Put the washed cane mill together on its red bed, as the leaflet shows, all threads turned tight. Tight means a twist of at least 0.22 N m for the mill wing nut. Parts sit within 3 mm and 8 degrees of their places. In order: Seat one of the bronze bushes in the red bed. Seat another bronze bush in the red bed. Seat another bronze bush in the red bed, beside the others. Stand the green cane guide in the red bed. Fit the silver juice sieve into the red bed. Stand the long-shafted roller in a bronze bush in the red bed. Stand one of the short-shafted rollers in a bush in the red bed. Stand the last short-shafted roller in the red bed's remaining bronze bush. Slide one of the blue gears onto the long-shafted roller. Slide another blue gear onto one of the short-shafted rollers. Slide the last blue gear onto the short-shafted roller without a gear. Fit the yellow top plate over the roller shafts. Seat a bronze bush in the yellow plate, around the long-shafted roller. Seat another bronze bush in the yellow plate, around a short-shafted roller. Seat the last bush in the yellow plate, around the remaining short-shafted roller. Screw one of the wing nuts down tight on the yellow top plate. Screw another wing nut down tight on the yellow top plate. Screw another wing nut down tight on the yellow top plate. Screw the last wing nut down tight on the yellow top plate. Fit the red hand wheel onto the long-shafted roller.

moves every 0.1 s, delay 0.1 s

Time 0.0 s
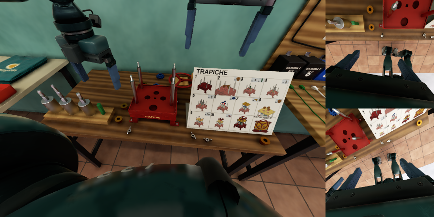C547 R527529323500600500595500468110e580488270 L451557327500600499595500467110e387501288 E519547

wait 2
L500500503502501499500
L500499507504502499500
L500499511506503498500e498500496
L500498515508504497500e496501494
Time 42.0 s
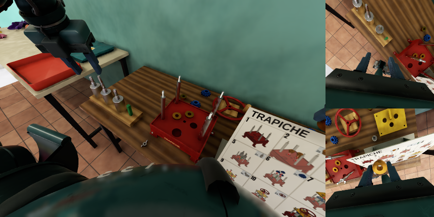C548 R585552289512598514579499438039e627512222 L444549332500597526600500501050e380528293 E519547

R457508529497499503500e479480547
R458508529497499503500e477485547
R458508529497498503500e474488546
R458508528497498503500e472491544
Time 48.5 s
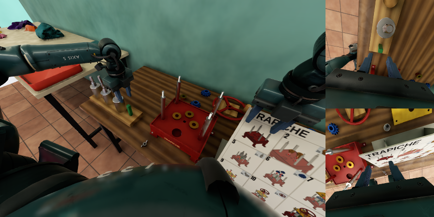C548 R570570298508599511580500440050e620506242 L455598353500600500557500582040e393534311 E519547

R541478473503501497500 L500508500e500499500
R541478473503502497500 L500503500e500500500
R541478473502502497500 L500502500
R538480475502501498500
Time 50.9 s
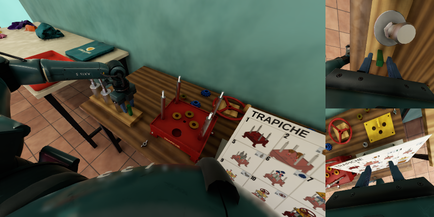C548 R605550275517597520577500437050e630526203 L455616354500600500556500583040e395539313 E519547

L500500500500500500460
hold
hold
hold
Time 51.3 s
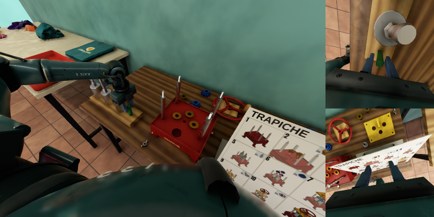C548 R605550275517597520577500437050e630526203 L455616354500600500556500583027e395539313 E519547

hold
hold
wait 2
L500492500
L500482500
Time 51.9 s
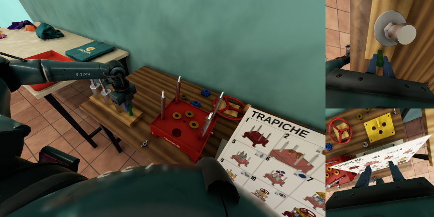C548 R605550275517597520577500437050e630526203 L455616354500600500556500583016e395539313 E519547

L500472500
L500466500e496487496
L500456500
L500449499
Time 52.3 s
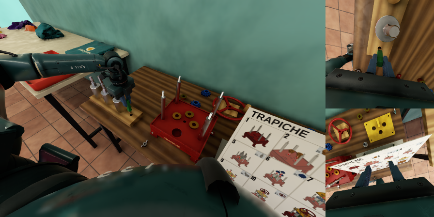C548 R605551275517597520577500437050e630526203 L455605354501600500556500583016e394536312 E519547

L501446499500501501500
L503446498500503501500
L510448496500507500500
L518451493500511500500e513479507
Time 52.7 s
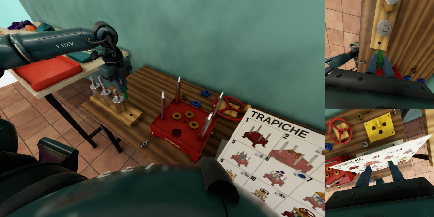C548 R605551275517597520577500437050e630526203 L455583354500600500558500581016e394530311 E520547

L527456490500518501500
L535461487500523501500
L541470485500527500500
L545476483500530500500
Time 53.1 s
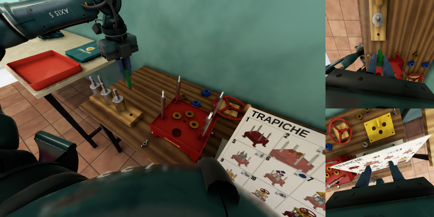C547 R605550275517597520577500437050e630526203 L466563350500600500576500565016e401521315 E519547

L547480482500531500500
L547481482500531500500
L547482482500532500500e540484512
L547482483500532500500e542484510
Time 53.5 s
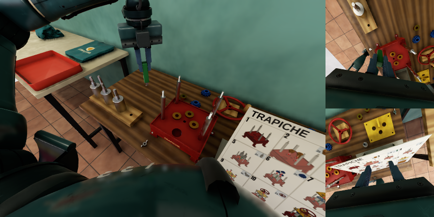C548 R605550275517597520577500437050e630526203 L486553342500600500597500524016e416515322 E519547

L547482483500531500500e544486508
L547485483500531500500e545490506
L547494482500531500500e545495505
L544508483500529500500e542502505
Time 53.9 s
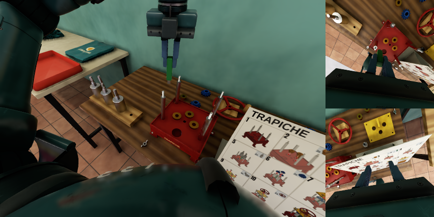C548 R605550275517597520577500437050e630526203 L507546335499600500597501477016e435509326 E519547

L534527488500523500500e529511506
L522543493500515500500e516519507
L511551497500507500500e506524508
L504553499e499526508
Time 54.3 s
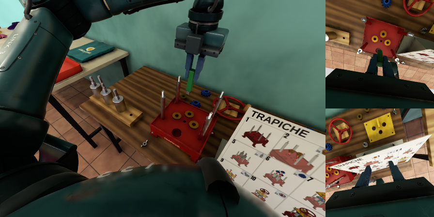C547 R605550275517597520577500437050e630526203 L522556329499600500583501445016e448513328 E519547

L500553501e497523506
L499550501
L500541500
L500531500
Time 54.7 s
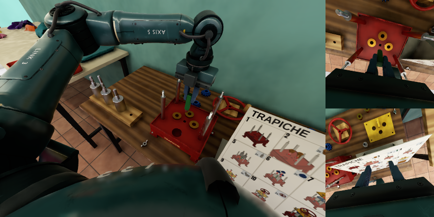C548 R605550275517597520577500437050e630526203 L523578329499600500583501444016e448523331 E520547

L500520500
L500510500
L500504500
L500502500
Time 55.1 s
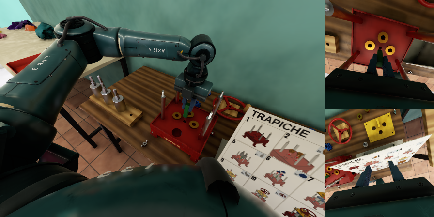C548 R605550275517597520577500437050e630525203 L523588329499600500583501444016e448528332 E519547

hold
hold
hold
L501505500
L501510501499500500500
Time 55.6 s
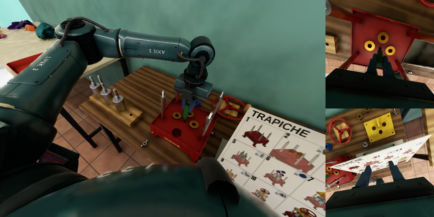C548 R605550275517597520577500437050e630525203 L523588329499600500583501444016e448528332 E519547

L501511501
L501509501
L501507500
L500505500
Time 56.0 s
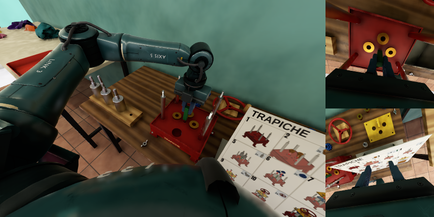C548 R605550275517597520577500437050e630526203 L523593329499600499583501444016e449531332 E519547

hold
hold
hold
L500505500
L500510500500500500511
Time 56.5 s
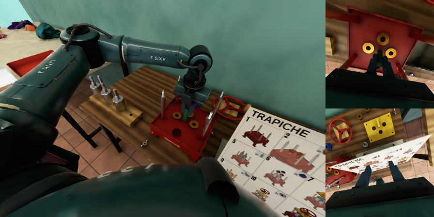C548 R605550275517597520577500437050e630526203 L523594329499600499583500444016e449531332 E519547

L500508500
hold
hold
hold
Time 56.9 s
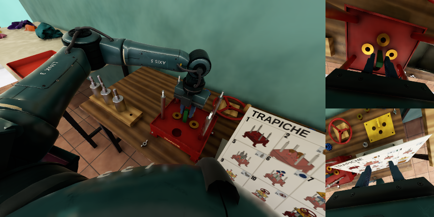C547 R605550275517597520577500437050e630526203 L523597329499600499583500444027e449533332 E519547

hold
R499504507498500502490 L500491500
R498508515495499504500e499485514 L500481500
R498513525491498506500 L499470500
R497516532489498508500 L498462499
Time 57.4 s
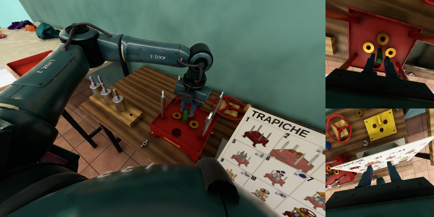C547 R605553279513598515578499437040e630523206 L523592329499600499583501444027e449531332 E519547

R496520538487498510500 L494455500500498500500
R496522542486498510500 L488453501501497500500
R496524543486498510500 L478456501502495500500
R495526542486497511500e486495557 L468460501503493500500
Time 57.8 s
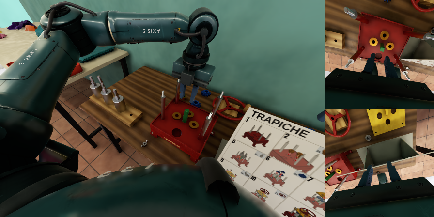C547 R603562296498600494580498440040e628514225 L519572330499600501584501446027e445522331 E519547

R495531538488498510500e485503553 L460470501504491500500e461483491
R496536533490498508500e486512548 L454478501504490500500e456488489
R498543526492498507500e488519540 L450485501504489499500e452495486
R499547519495499505500e491523530 L450489501505489499500
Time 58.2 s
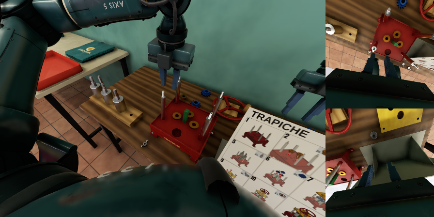C548 R601576312485596476582499443040e622515248 L501560330500600506591503459027e429516327 E519547

R499551511497500503500e495525520 L448490501505489499500
R500552505499500501500e497522513 L449490502505489499500
R500551501 L448491502505489499500
R500547500 L449491502505489499500
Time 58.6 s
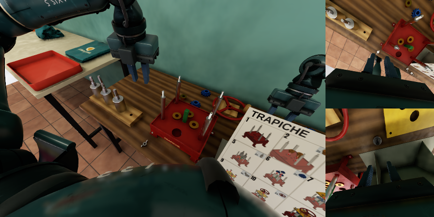C547 R601598316481594471583500444040e619525259 L479555331500599514597503474027e408516318 E519547

R500539500 L448491502504489499500
R500528500 L450491502504489498500
R500517500 L454491502504490498500
R501509500 L460492501504491499500
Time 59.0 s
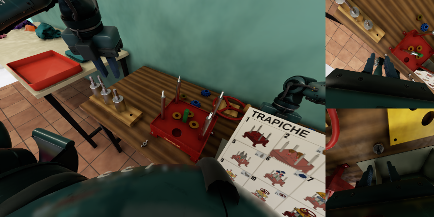C548 R600613316481594471583500444040e618533261 L457551331501598521600501491027e390523305 E519547

R501505500 L469494501503493499500
L478496501502495499500
L486498501501497500500
L492498501501498500500
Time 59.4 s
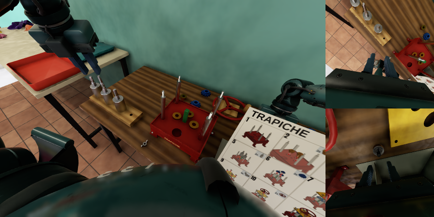C547 R601615316481594472583500444040e618535262 L445549332500597525600500500027e381528296 E519547

L496499500
hold
hold
hold
R501507500
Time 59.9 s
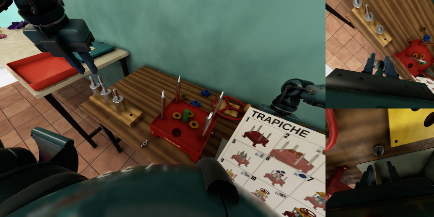C547 R601615316481594472583500444040e618535262 L444549332500597526600499501027e380529294 E519547

R503514501
R503520502
R503521502
R502519501
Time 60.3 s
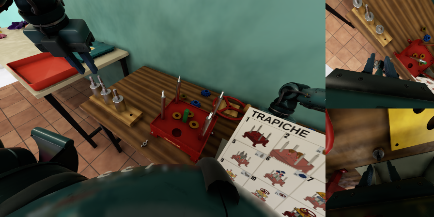C548 R602620316481594472582500443040e617538263 L444549332500597526600500501027e380529294 E519547

R501515500
R500510500
R500507500
hold
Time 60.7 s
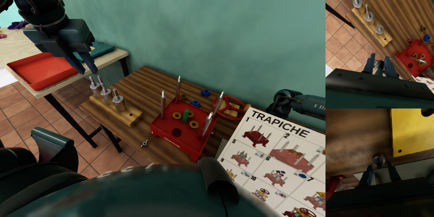C548 R602627316481594472582500443040e616542264 L444549332500597526600500501027e380529294 E519547

hold
R500500500500500500460
hold
hold
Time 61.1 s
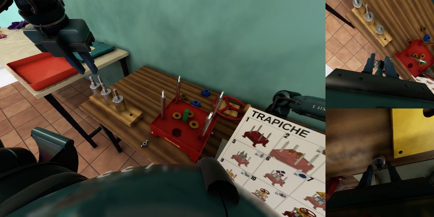C547 R602627317481594472583500443036e616542265 L444549332500597526600500501027e380529294 E519547

hold
hold
hold
hold
